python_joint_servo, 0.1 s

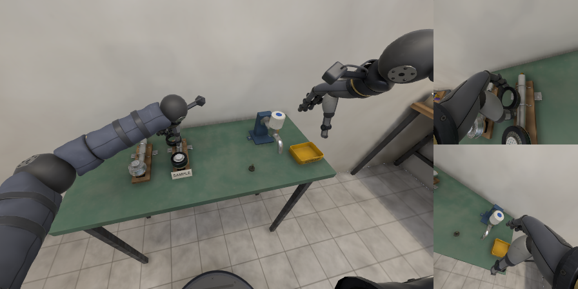R joints -6 120 15 124 93 -52 48, 467 -323 1104, 0 0 -100, 100 0 0, 96, tips 15 -12 123, 21 106 124, 4 106 125, -13 107 122, -28 104 102. L joints 73 21 -73 90 36 -103 91, 615 102 942, 0 -1 -100, -83 -56 0, 53, tips 15 -13 124, 24 -80 125, 6 -80 125, -10 -42 56, -22 -42 51. Torso joints 676. Base. Camera 130 -10 1388, 69 -8 -72, -12 -99 0
right.servo_j([-0.096, 2.100, 0.255, 2.162, 1.616, -0.906, 0.841])
right.gripper.move(0.096)
right.move_thumb(0.015, -0.012, 0.123)
right.move_index(0.021, 0.106, 0.124)
right.move_middle(0.004, 0.106, 0.125)
right.move_ring(-0.013, 0.107, 0.122)
right.move_little(-0.028, 0.104, 0.102)
left.servo_j([1.267, 0.371, -1.272, 1.574, 0.627, -1.800, 1.593])
left.gripper.move(0.053)
left.move_thumb(0.015, -0.013, 0.124)
left.move_index(0.024, -0.080, 0.125)
left.move_middle(0.006, -0.080, 0.125)
left.move_ring(-0.010, -0.042, 0.056)
left.move_little(-0.022, -0.042, 0.051)
torso.move(0.676)
base.move(0.000, 0.000, 0.000)

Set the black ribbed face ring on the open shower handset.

right.servo_j([-0.097, 2.100, 0.255, 2.163, 1.613, -0.905, 0.843])
left.servo_j([1.261, 0.442, -1.258, 1.677, 0.661, -1.940, 1.736])
left.gripper.move(0.038)
left.move_thumb(0.017, -0.039, 0.119)
left.move_index(0.023, -0.066, 0.123)
left.move_middle(0.006, -0.067, 0.122)
left.move_ring(-0.011, -0.043, 0.056)
left.move_little(-0.021, -0.041, 0.051)
